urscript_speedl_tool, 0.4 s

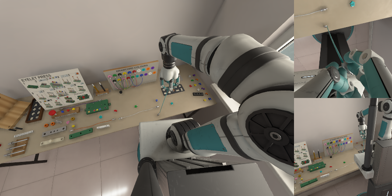R 137 494 350, 18 97 -19, 63 -26 -73, 24, tips 0 28 100, 16 -5 146, 10 12 147, -11 11 146, -15 -5 146. Base. Camera 837, 0 88 48, 100 0 0

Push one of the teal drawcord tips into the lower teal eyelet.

speedl(in_tool([-0.034, -0.163, -0.070, 0.18, 0.22, -0.91]), a=5)
rq_move(241)
set_thumb([0.000, 0.000, 0.000])
set_index([0.000, 0.000, 0.000])
set_middle([0.000, 0.000, 0.000])
set_ring([0.000, 0.000, 0.000])
set_little([0.000, 0.000, 0.000])
set_base([0.000, 0.000, 0.000])
